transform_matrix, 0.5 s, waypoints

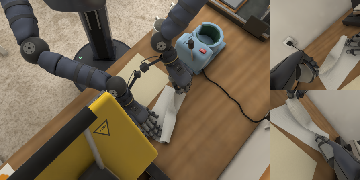R 561 250 -12, 10 -6 -99, 63 77 2, 30, tips 56 104 74, 26 144 97, 4 153 102, -18 145 97, -40 123 85. L 462 408 72, 10 11 -99, -74 -65 -15, 0, tips 15 -42 123, 21 -55 125, 4 -51 124, -12 -49 122, -28 -52 109. Camera 760 238 859, -36 0 -93, 2 100 -1
right matrix: -0.767 0.633 0.103 0.561 0.631 0.774 -0.060 0.250 -0.118 0.019 -0.993 -0.012; gripper: 0.030; thumb: 0.056 0.104 0.074; index: 0.026 0.144 0.097; middle: 0.004 0.153 0.102; ring: -0.018 0.145 0.097; little: -0.040 0.123 0.085
left matrix: 0.663 -0.742 0.105 0.462 -0.749 -0.654 0.107 0.408 -0.011 -0.149 -0.989 0.072; gripper: 0.000; thumb: 0.015 -0.042 0.123; index: 0.021 -0.055 0.125; middle: 0.004 -0.051 0.124; ring: -0.012 -0.049 0.122; little: -0.028 -0.052 0.109

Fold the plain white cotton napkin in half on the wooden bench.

right matrix: -0.768 0.633 0.101 0.560 0.630 0.774 -0.062 0.250 -0.118 0.016 -0.993 -0.012; gripper: 0.029; thumb: 0.056 0.104 0.075; ring: -0.017 0.145 0.097
left matrix: 0.613 -0.750 0.248 0.436 -0.779 -0.627 0.026 0.363 0.135 -0.209 -0.969 0.042; thumb: 0.016 -0.048 0.121; index: 0.021 -0.049 0.123
